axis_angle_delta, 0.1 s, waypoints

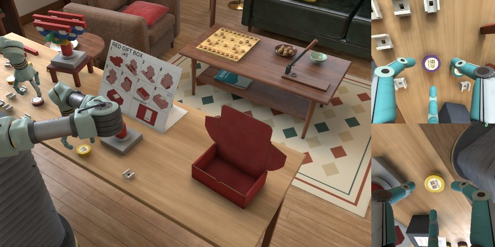R 374 -211 822, 9 -1 -100, -38 92 -4, 82, tips 0 -49 146, 42 24 146, -42 25 147. L 488 222 821, 13 7 -99, 92 37 15, 82, tips 0 49 147, 42 -24 146, -42 -24 146. Base. Camera -235 -1114 1806, 62 41 -67, 55 -84 0

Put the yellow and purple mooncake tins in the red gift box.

right position: 0.0 0.0 -0.7; rotation: 0.45 -0.88 0.14 0.4; gripper: 8.2; thumb: 0.0 0.0 0.0; index: 0.0 0.0 0.0; middle: 0.0 0.0 0.0
left position: 0.1 -0.1 -0.7; rotation: -0.35 -0.27 0.90 0.5; gripper: 8.2; thumb: 0.0 0.0 0.0; index: 0.0 -0.1 0.0; middle: 0.0 -0.1 0.0
base: 0.0 0.0 0.0
